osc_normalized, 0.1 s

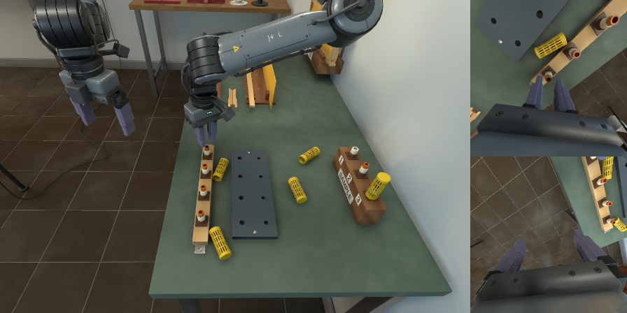R 391 36 221, 0 0 -100, 0 100 0, 94. L 234 199 92, 1 0 -100, 80 -60 1, 25. Base. Camera 732 436 576, -67 -20 -71, -31 95 3

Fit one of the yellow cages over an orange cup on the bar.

[0.000, 0.000, 0.000, 0.000, 0.000, 0.000, -1.00, 0.008, 0.016, 0.047, 0.005, 0.001, -0.195, -0.39, 0.000, 0.000, 0.000]
